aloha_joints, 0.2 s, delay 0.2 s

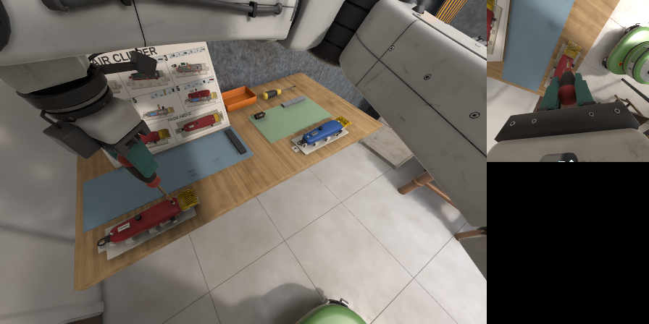R joints 20 96 -77 118 101 -99 -30, 734 243 1070, 0 -1 -100, -77 -64 0, 29. Torso joints 393. Base. Head -28 54. Camera 506 161 1304, 51 -27 -81, -47 -88 0
[0.350, 1.675, -1.352, 2.064, 1.767, -1.722, -0.522, 0.31, 0.393, 0.000, 0.000, 0.000, -0.488, 0.950]

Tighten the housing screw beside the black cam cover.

[0.346, 1.668, -1.349, 2.063, 1.757, -1.722, -1.462, 0.20, 0.392, 0.000, 0.000, 0.000, -0.488, 0.950]
